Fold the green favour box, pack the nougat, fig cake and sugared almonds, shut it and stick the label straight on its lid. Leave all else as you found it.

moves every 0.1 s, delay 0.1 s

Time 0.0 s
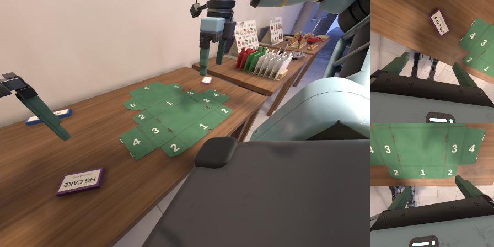C544 R522541356500600499556500583110e592499328 L444538268501600500555500584110e415505200 E444543

hold
R500498500 L500498500
R500493500e501498503 L501493500e498503504
R501487500e502494504 L501487500e498501506
R501482500e502488503 L500482500e499495505
R500478499e501484502 L500478499e501491504
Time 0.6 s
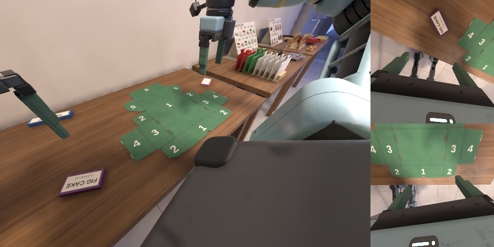C544 R521540357500600499556500583110e591501330 L443538269501600500555500584110e413509202 E444543

R500473499e500481501 L500473500501500501500e503487504
R500476500500500501500e500481500 L500476500e503486503
R500480500e501482500 L501479500e503486502
R500481500e500482501 L500480500e503485502
R500479500e499481501 L500479501e503484501
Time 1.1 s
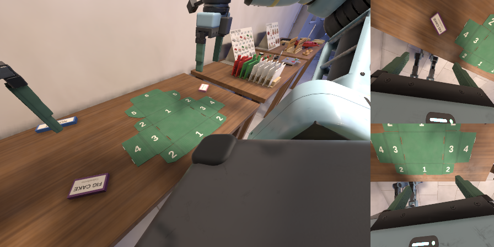C544 R519539358499600499556501583110e589502332 L441536270500600501555500584110e412513206 E444543

R500480500e500480500 L500480500e502484501
R500479500e500479500 L500479500e503483501
R500478500e500479500 L500478500e503482501
R500478500e500479500 L500478500e503481500
R500478500e500479500 L500478500e503481500
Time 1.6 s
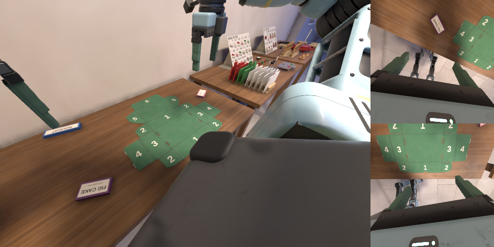C544 R516539360499600499556501583110e586503333 L438536272500600501555500584110e411515208 E444543

R500478500e500478499 L500478500e504481500
R500480500e500479499 L500480500e503482500
R500482500e500480500 L500482500e503484500
R499481500e500479500 L500481500e503483500
R499483500e500479500 L500483501e503484499
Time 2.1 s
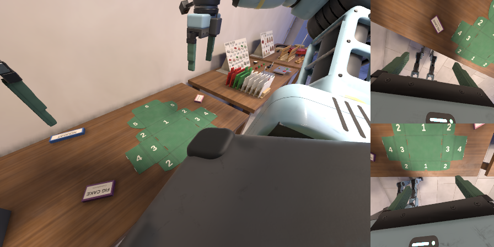C544 R513540362499600499556501583110e582503336 L435537274500600501555500584110e410517210 E444543

R499488501e501480501 L499488501e502486499
R499494501500500499500e500488502
R499499501 L499500501500500499500
R500502500 L499502500499500499500
hold
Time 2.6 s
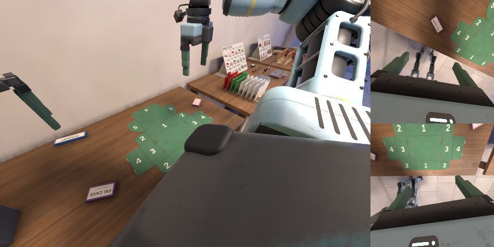C544 R510544365501600499556500583110e580505338 L431542276501600500555500584110e408521211 E444543

hold
hold
E504500
E521501
E549503
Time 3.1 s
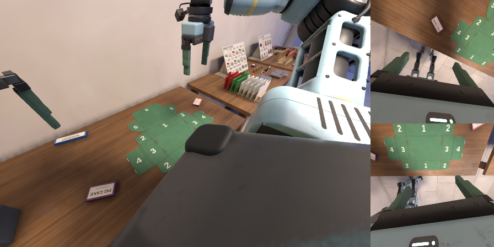C544 R513544364500600500558500582110e582505336 L433541278501600500557500582110e407521214 E445543

E581505
E611507
E634508
E648509
E652509
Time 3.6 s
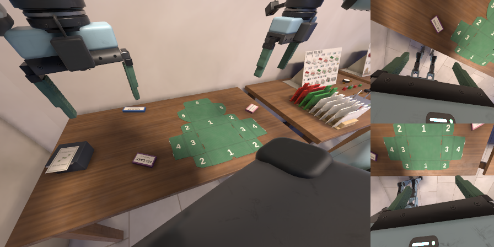C546 R586543335500600499593500536110e628504273 L471540307500600500593500537110e415520268 E479545

E646509
E629508
E603507
E570504
hold
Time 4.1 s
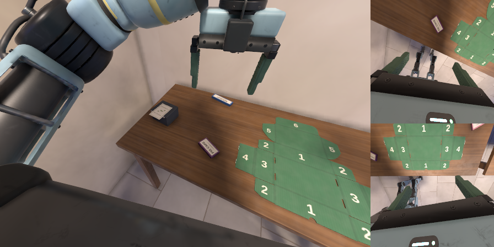C549 R633542260500600500596500471110e628503186 L526540309500600499596500472110e457519313 E517548

hold
hold
hold
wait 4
L501500499499500499500
L502501497498499499500
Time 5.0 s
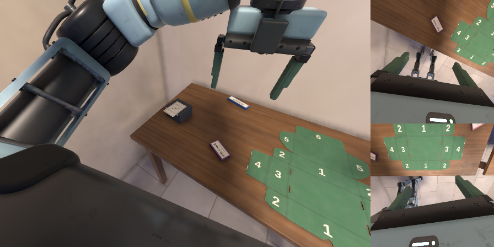C549 R635542253500600500594500466110e626503179 L530539308500600499594500467110e462519316 E520548

L503502495496499498500
L504502492495498498500e498502501
L505502489493497497500e498501502
L506501487491497496500e498501502
L507502485489496496500e498502502
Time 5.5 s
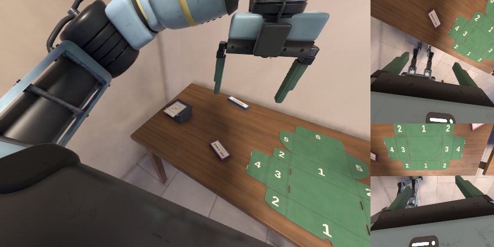C549 R635543253500600500594500466110e626503179 L533541304505599490595492471110e461521317 E520548

L508501482487495496500e497503503
L509499479485494496500e497504503
L509497478483493496500e496503503
L509494476482492496500e495505503
L510492475480491497500e494506503
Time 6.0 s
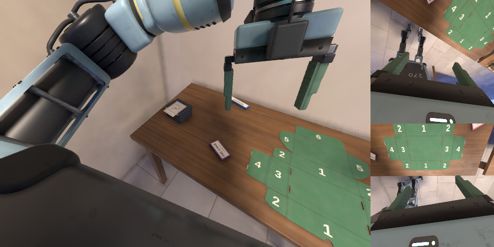C549 R635542253500600500594500466110e626503179 L537540293515592465597478486110e459522317 E520548

L511489474477489498500e495506503
L512484474475488498500e495505503
L512481476473488499500e493508504
L512476478470486501500e493508504
L512471481468485503500e494508504
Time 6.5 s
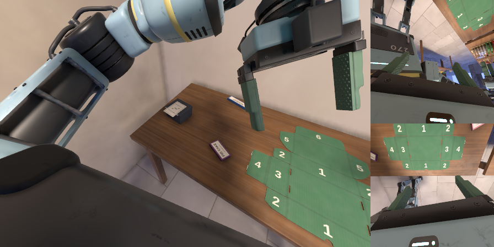C549 R635541253500600499594500466110e625503179 L544531279530567432595476518110e456525319 E520548

L513465485467485505500e494506503
L514466492465485507500e494508503
L515461499463485508500e492508503
L515461507461485511500e492511504
L517464516458485513500e491511504
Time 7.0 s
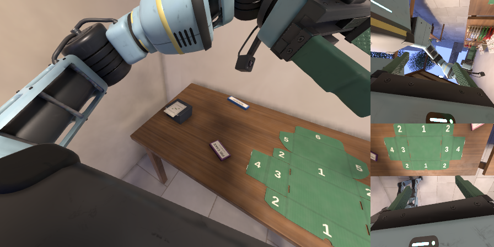C549 R635542253500600499594500466110e626504179 L552513275548519414586511550110e453530321 E520548

L518463524458485515500e491508503
L518467532456486516500e491510503
L518476541454487518500e490511503
L518482548454488519500e492511503
L518491553453489519500e493512503
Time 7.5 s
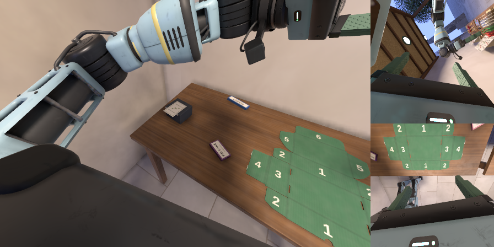C549 R635542253500600500594500466110e626503179 L561495292571472435560573534110e448534322 E520548

L518503557451490520500e492511503
L515511558451490521500e490508502
R500500500 L513525559450491521500e491511502
L510535556450492521500
L507547552449493522500
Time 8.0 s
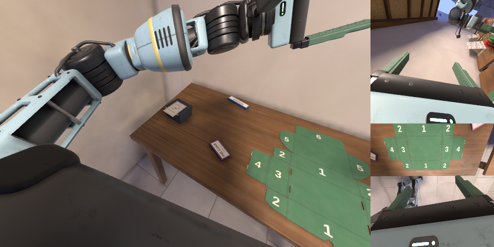C549 R635542253500600500594500466110e626503179 L569501324592464484527587459110e443539323 E520548

L503554545450493522500
L499563538450492522500e491511501
L493568529450491523500
L487573522453491523500
L481571517459490523500
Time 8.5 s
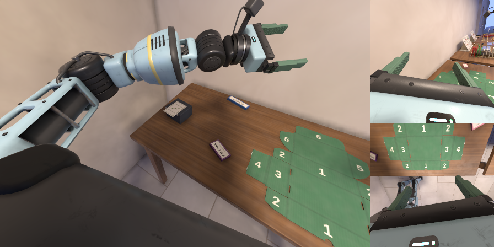C549 R635542253500600500594500466110e626503179 L568534345599505515513522403110e438545324 E520548

L476568514466489524500
L472562511472488523500
L468557509477487522500e490507499
L464552509480487522500e491508499
L462548507482487521500e491507499
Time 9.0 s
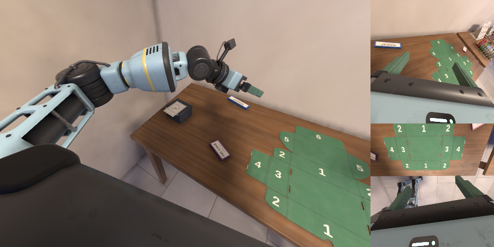C549 R635542253500600500594500466110e626503179 L553569351582554519536475410110e433549324 E520548

L461545505484487520500e491507499
L460539503485487519500e492506499
L460534501486487519500e493505499
L461531499488488518500e494505499
L462527497489488517500e494505499
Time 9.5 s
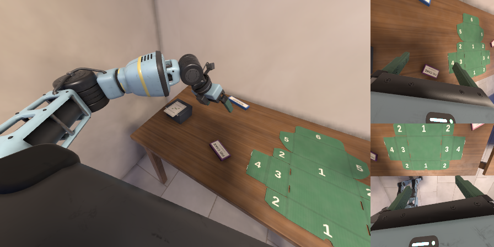C549 R635542253500600500594500466110e626503179 L531591353553584514567469432110e428553323 E520548

L463523497490489516500e494504499
L465520496491490515500e495504499
L467517496492490514500e495504499
L470514495493491513500e496503499
L473511495494492512500e496503499
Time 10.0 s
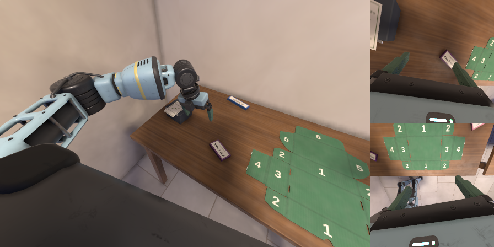C549 R635542253500600500594500466110e626503179 L512603350526596506586480452110e425555322 E520548

L476508496496493510500e496502499
L479508496496494509500e498502500
L483506497497495507500e498502500
L486504497497496506500e498502500
L489502498498497505500e500500500
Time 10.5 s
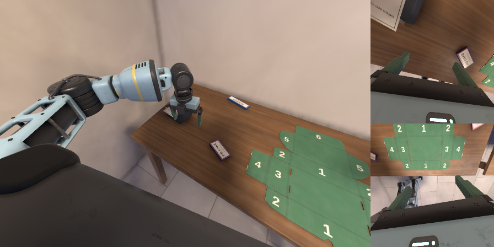C549 R635542253500600500594500466110e626503179 L500607348509600500593492464110e423556322 E520548

L493502499499498503500e500501500
L497501499499499501500
hold
hold
hold
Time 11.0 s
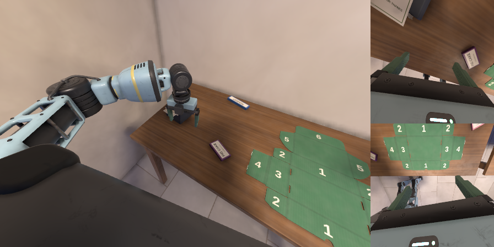C549 R635542253500600500594500466110e626503179 L498607347505600498594494467110e423556322 E520548

R493508508500500500460 L500500500
R485517517500500501460
R478525525500500501460
R473531531500500501464
R470534534
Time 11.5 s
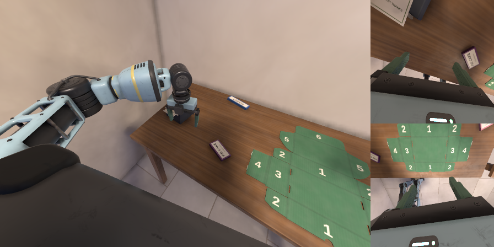C549 R626552263499600499594501466067e625500187 L498607347505600498594494467110e423556322 E520548

R470534535501499501500
R470534534
R470534534501500501500
R470534534501500502500
R469534535e496503544
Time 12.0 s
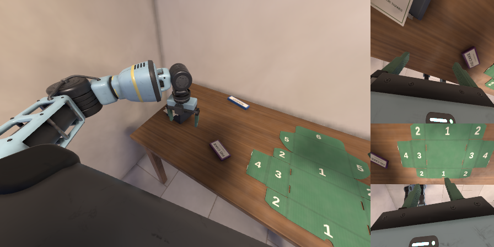C549 R610570281498600500594502466060e622495208 L498607347505600498594494467110e423556322 E520548

R469534535501500501500e501515544
R470533534501500501500e504525544
R471534534e504530542
R470533535502500501500e501532542
R470534535502500502500e498535541
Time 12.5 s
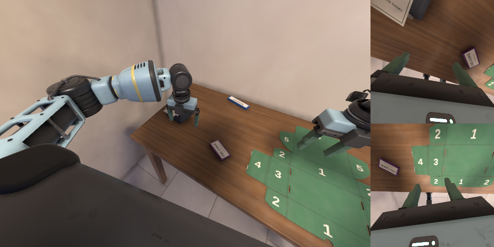C549 R593589300497600500594503467060e622508233 L498608347505600498594494467110e423556322 E520548

R470533534e495538540
R471533533e491539539
R473531532501501501500e488536536
R479525526e492538526 Le501501500
R487515517e498540515
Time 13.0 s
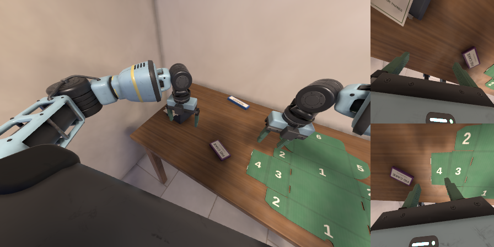C549 R579605316495600501594505466060e618528252 L498607347505600498594494467110e423556321 E520548

R494507508e502526504
R499503502
hold
hold
hold
B500498499
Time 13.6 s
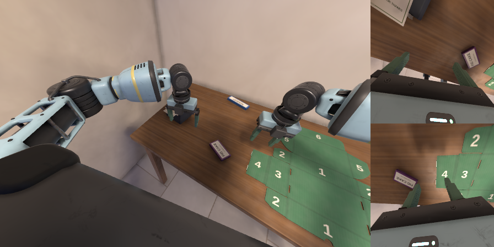C549 R577607319495600502594505466060e618535254 L498608347505600498594494467110e423556322 E520548

B500495498
B501491496
B501486495
B501482493
B501479492
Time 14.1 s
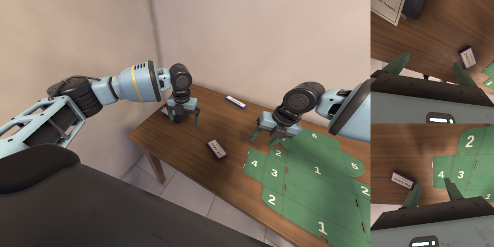C549 R577607319495600502594505466060e619535253 L498608347506600498594494467110e424556321 E520548

B501477490
L500500500 B501474489
B501471488
B501468487
B501466486
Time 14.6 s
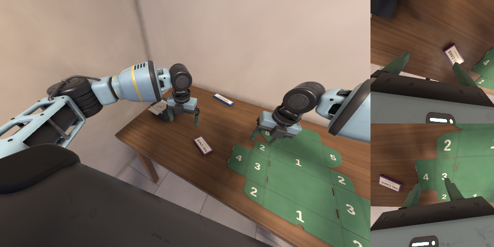C549 R577607319495600502594505466060e620535252 L498608347505600498594494467110e425556321 E520548

B501464486
B501463485
B501463485
B501462484
B501462484
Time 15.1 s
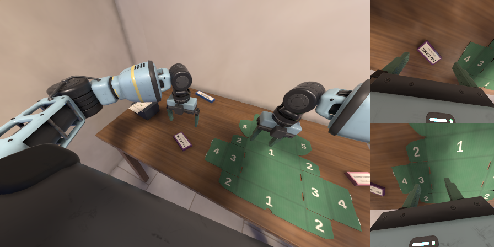C549 R577607319495600502594505466060e620535252 L498608347505600498594494467110e425556321 E520548

B502462484
B502463485
B501463485
B501465486
B501467487
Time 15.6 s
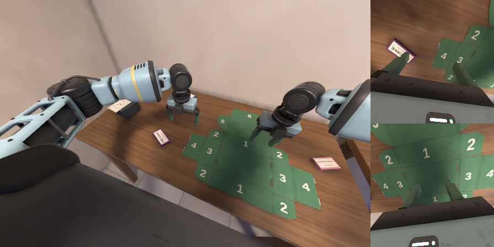C549 R577607319495600502594505466060e620535252 L498608347505600498594494467110e425556321 E520548

B501469488
B501472488
B501475489
B501478491
B501481493
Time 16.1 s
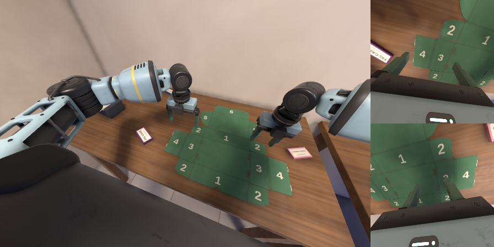C549 R577607319495600502594505466060e619535253 L497608347505600498594494467110e424556322 E520548

B501485494
B501489495
B500492497
hold
hold
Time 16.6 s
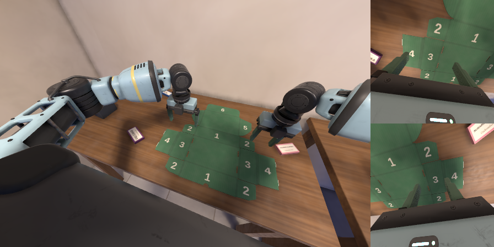C549 R577607319495600502594505466060e618535253 L498608347505600498594494467110e422556322 E520548

hold
hold
hold
hold
hold
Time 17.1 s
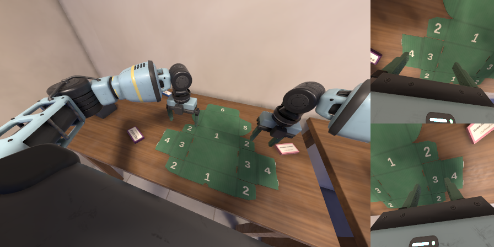C549 R577607319495600502594505466060e618535254 L498608347505600498594494467110e423556322 E520548

hold
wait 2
R501500500500499500500
R503500499501497500500
R505500499502496499500e502496497
R506500499502496499500e502493496
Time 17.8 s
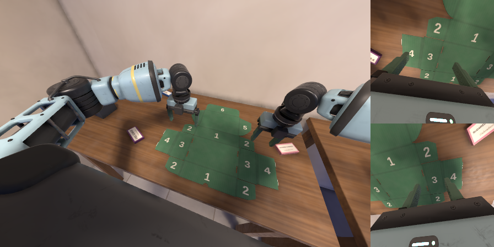C549 R578607318496600503595505470060e619534253 L498608347505600498594494467110e423556322 E520548

R507500499502495499500e502493496
R508501498502493499500e503493495
R509501497503491498500e504492493
R511501496503491498500e505493492
R512500496503490498500e504490492
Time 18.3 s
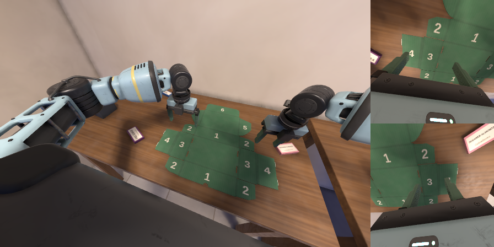C549 R583607317498600507599504484060e620530249 L498608347505600498594494467110e423556322 E520548

R513501495503489498500e505489490
R515500495504488498500e506489488
R516501493504487498500e507489487
R516500493505485498500e506487486 Le500498500
R516502491504485498500e506488485
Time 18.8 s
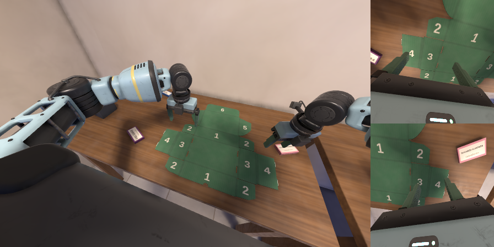C549 R591608314499599514600500508060e624524243 L498608347505600498594494467110e423556322 E520548

R517502489504485498500e507488482
R518500488505484497500e506487482
R517502486505483497500e506487480
R516499486506482498500e506488479
R516502483505482498500e507490477
